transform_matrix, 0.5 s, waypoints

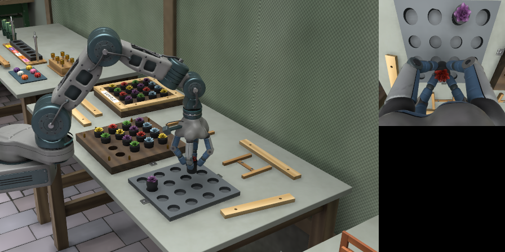R 590 -191 101, 1 0 -100, 50 87 0, 33, tips 0 -26 158, 27 0 157, 0 26 157, -25 0 157. Base. Camera 88 -1547 894, 31 85 -42, 94 -34 1
matrix: -0.865 0.501 0.009 0.590 0.501 0.865 -0.001 -0.191 -0.008 0.003 -1.000 0.101; gripper: 0.033; thumb: 0.000 -0.026 0.158; index: 0.027 0.000 0.157; middle: 0.000 0.026 0.157; ring: -0.025 0.000 0.157
base: 0.000 0.000 0.000

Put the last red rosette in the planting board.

matrix: -0.866 0.501 0.004 0.491 0.501 0.866 0.000 -0.033 -0.004 0.002 -1.000 0.116; gripper: 0.018; thumb: 0.000 -0.019 0.155; index: 0.019 0.000 0.154; middle: 0.000 0.016 0.153; ring: -0.016 0.000 0.153
